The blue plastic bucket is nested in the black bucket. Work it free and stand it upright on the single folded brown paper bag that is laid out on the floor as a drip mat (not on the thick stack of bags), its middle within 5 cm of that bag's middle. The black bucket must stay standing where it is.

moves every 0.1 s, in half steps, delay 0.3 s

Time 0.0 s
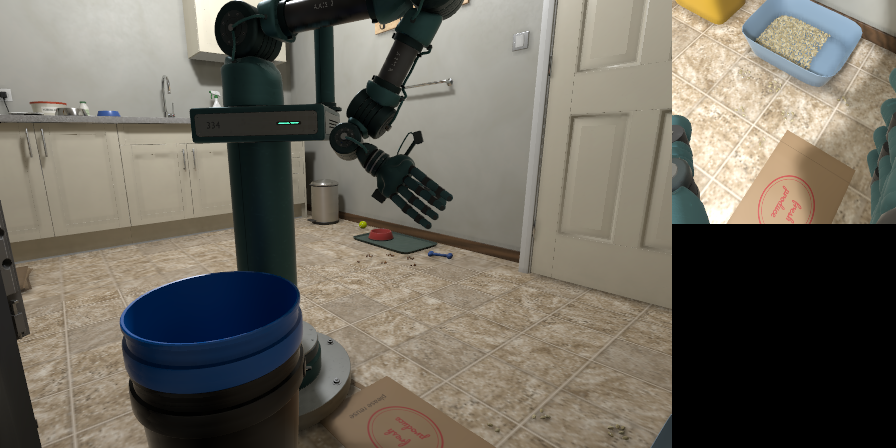C513 R556539447578555470467495406126t500424645i535574647m512574647r488574647l465574647

hold
R500498492500502500500t500503500i500496500m500496500r500496500l500496500
R499496478498506500500t500507500i500493500m500493500r500493500l500493500
R496492460497510503500t500510500i500490500m500490500r500490500l500490500
R490490445497514507500t500511500i500490500m500490500r500490500l500490500
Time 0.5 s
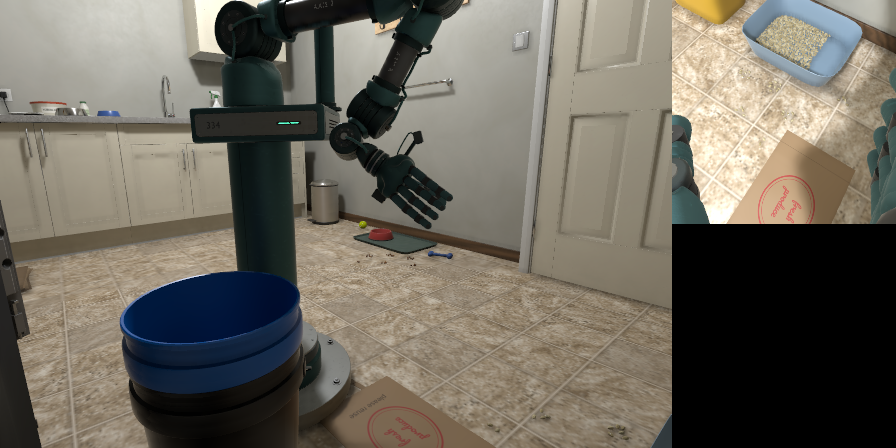C513 R556539447578555470467495406126t500424645i535574647m512574647r488574647l465574647

R481488430498518509500t500509499i500489499m500489499r500489499l500489499
R472488418498524511500t500508499i500489499m500489499r500489499l500489499
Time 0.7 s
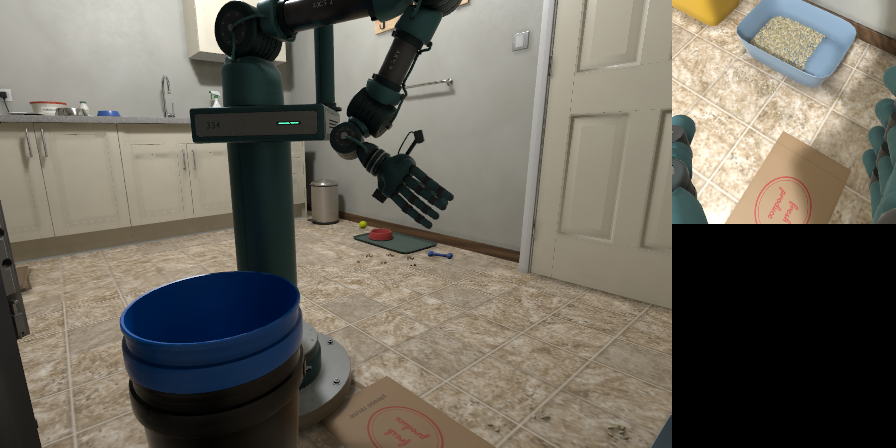C513 R556539443576555466463494407118t500430645i535567647m512567647r488567647l465567647

R461486410500526510500t500506500i500489500m500489500r500489500l500489500
R451486412502524512500t500506499i500490500m500490500r500490500l500490500
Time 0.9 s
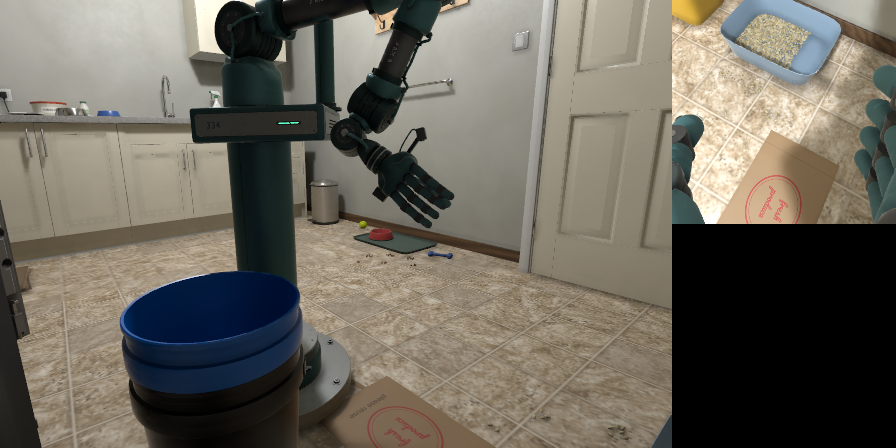C513 R555538437573557463459493409109t500434645i535562647m512562647r488562647l465562647

R444490418503524514500t500507499i500494500m500494500r500494500l500494500
R441490425505522513500t500508499i500495500m500495500r500495500l500495500
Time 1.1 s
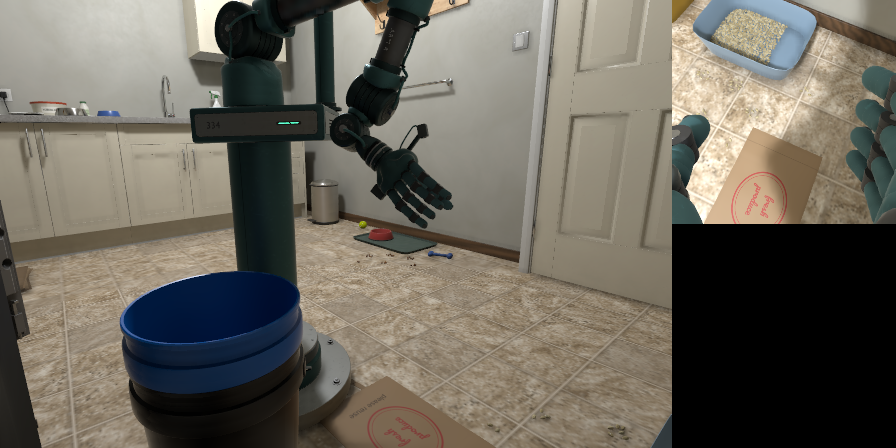C513 R551536428567559455451490413098t500438645i535555646m512555646r488555646l465555646

R434492428509522512500t500510500i500496500m500496500r500496500l500496500
R426494432511522512500t500505500i500499500m500499500r500499500l500499500
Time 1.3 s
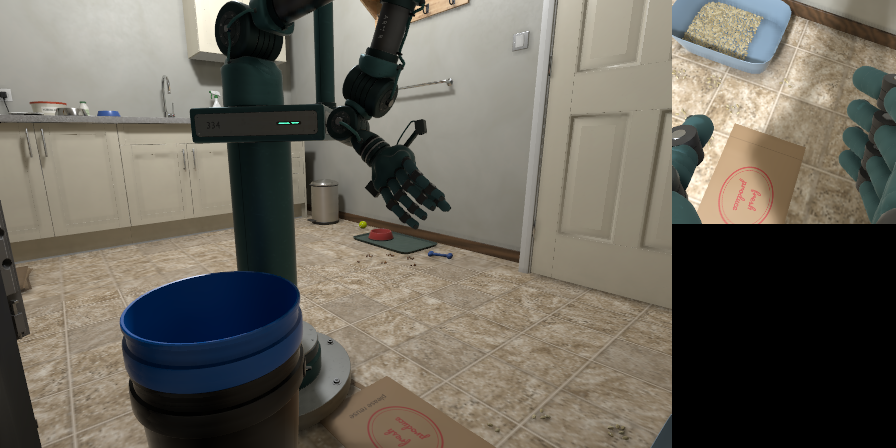C513 R546535419560563451444489418090t500441645i535549647m512549647r488549647l465549647

R419494437513520512500t500509501i500495500m500495500r500495500l500495500
R417496446514520509500t500500499i500499500m500499500r500499500l500499500
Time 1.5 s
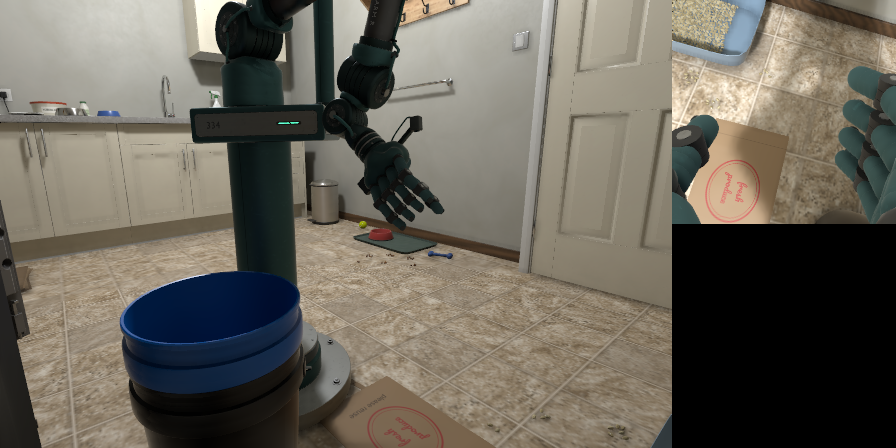C513 R539534411553566447438488422084t500445644i535547646m512547646r488547646l465547646

R410496450516520509500t500502500i500499500m500499500r500499500l500499500
R407498454516520507500t500503500i500499500m500499500r500499500l500499500
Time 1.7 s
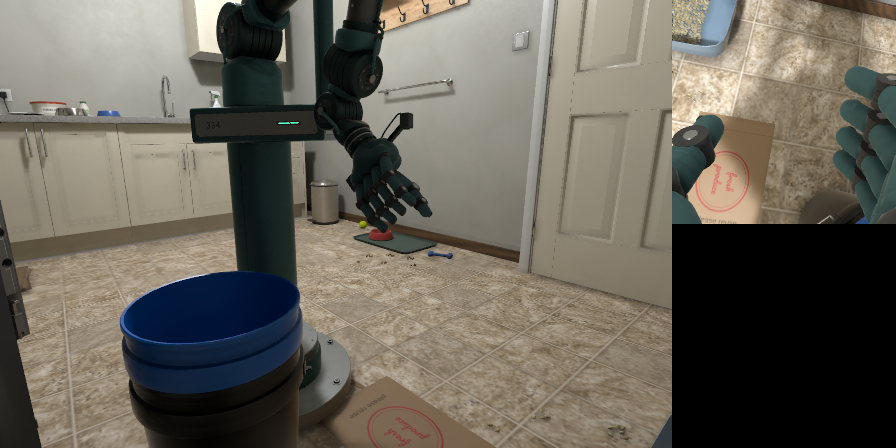C513 R531534404546571446432488427080t500448645i535546647m512546647r488546647l465546647

R403500459517518505500t500519499i500493500m500493500r500493500l500493500
R402504463519518504500t500501500i500501500m500501500r500501500l500501500
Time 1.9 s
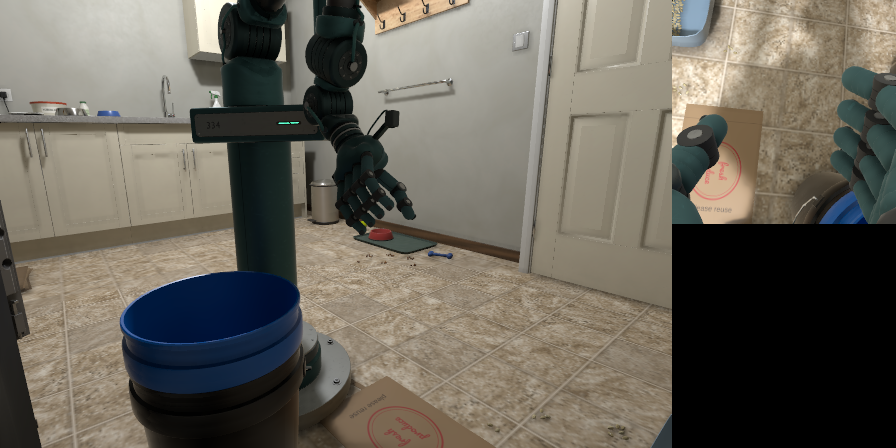C513 R521534398539575447427490432076t500450645i535544647m512544647r488544647l465544647

R402504470519518502500t500501500i500501500m500501500r500501500l500501500
R401506476518518498500
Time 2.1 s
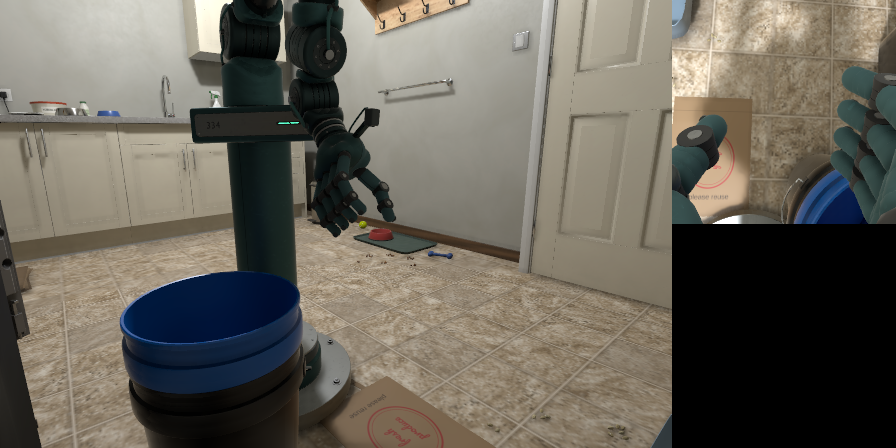C513 R511534393534579449423492437075t500451645i535544647m512544647r488544647l465544647

R398508481519516494500
R397510485519516492500i500501500m500501500r500501500l500501500
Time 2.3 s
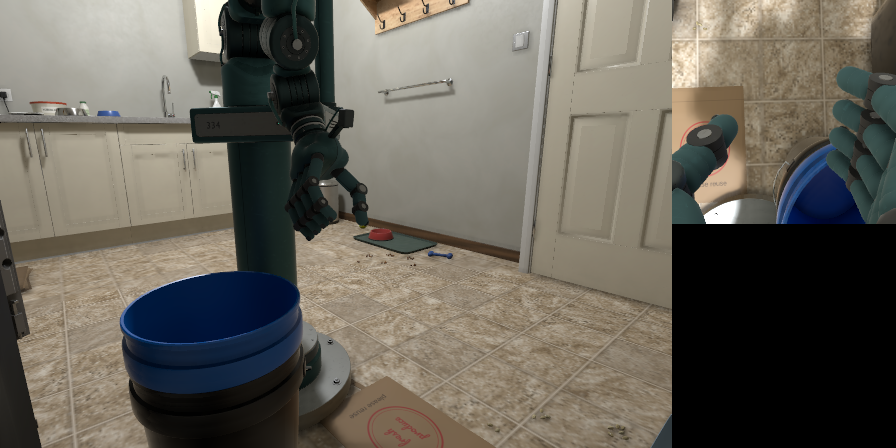C513 R500534390529583452419495442066t500457645i535542647m512542647r488542647l465542647

R396510489516516490500
R397514495516514488500
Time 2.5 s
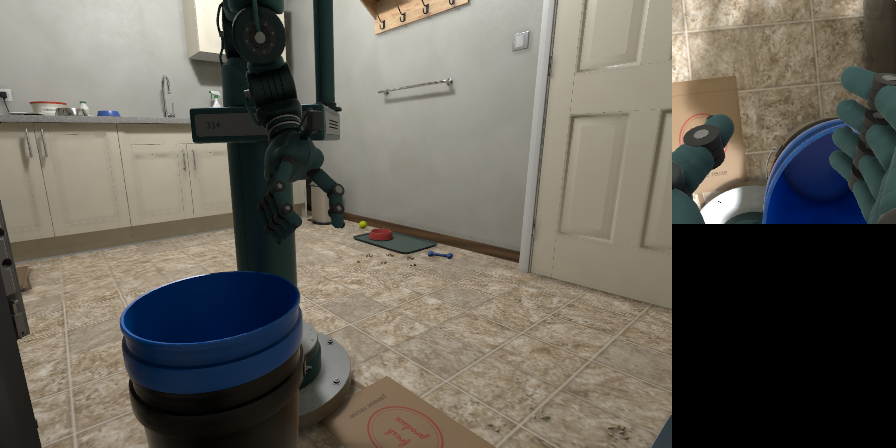C513 R489535387527586456415500447071t500455645i535543647m512543647r488543647l465543647

R395516498516514486500
R396518502513514483500
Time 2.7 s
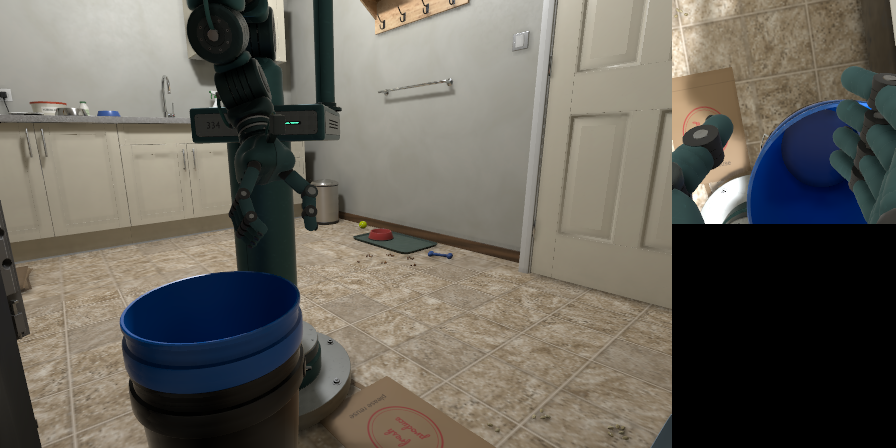C513 R478536386528588460412506453071t500454645i535544647m512544647r488544647l465544647

R395520508510514481500
R398522511506512480500
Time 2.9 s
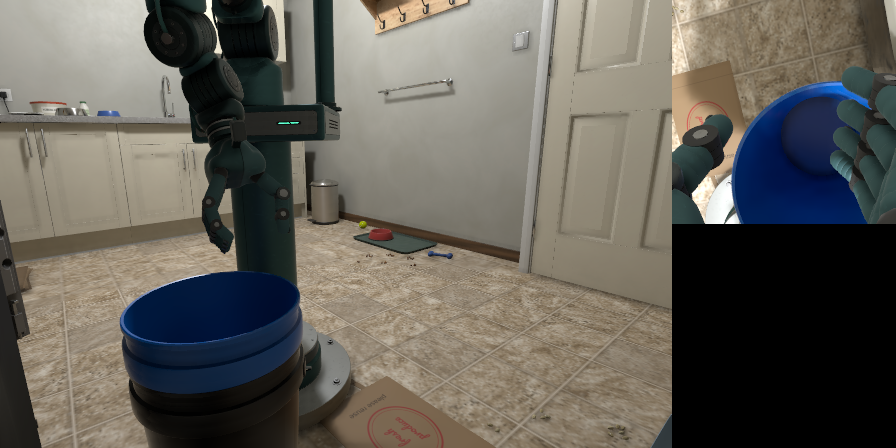C513 R467538386530588464410513458072t500454645i535544647m512544647r488544647l465544647

R397522514504512479500
R397526518499512478500
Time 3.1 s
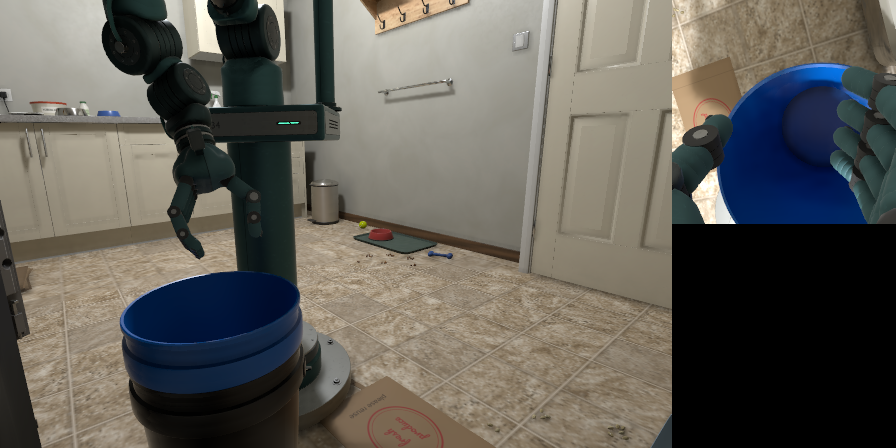C513 R456539386534588466409521463072t500454645i535544647m512544647r488544647l465544647

R400528521495512477500
R401530527493512475500
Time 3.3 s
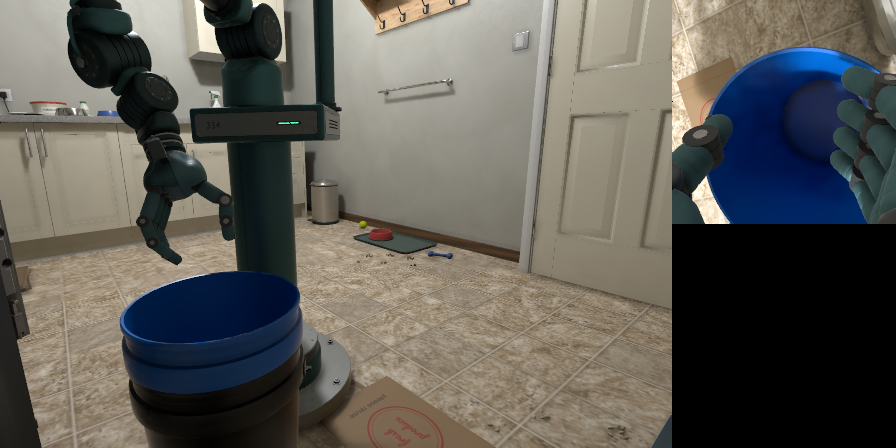C513 R445542387539586466410528468072t500454645i535544647m512544647r488544647l465544647

R402532529489512478500
R407534532484510481500
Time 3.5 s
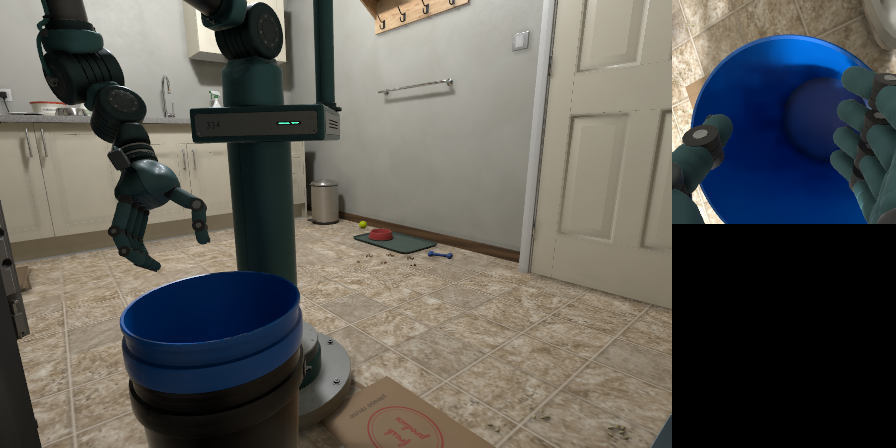C513 R434545389544582464411536472072t500454645i535544647m512544647r488544647l465544647

R415532532482508483500
R429528529483506487500
